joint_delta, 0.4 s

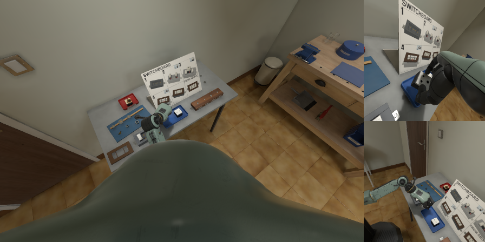R joints -23 -2 113 -32 -73 51, 574 104 108, 23 2 -97, 87 -45 20, 23, tips 22 27 129, 22 84 131, 8 54 76, -13 52 67. Torso joints 713. Base. Camera 96 -2 875, 49 -2 -87, -3 -100 0

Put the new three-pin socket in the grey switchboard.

R548428565669668226485t501516494i502484494m500499501r500500500 B500500500
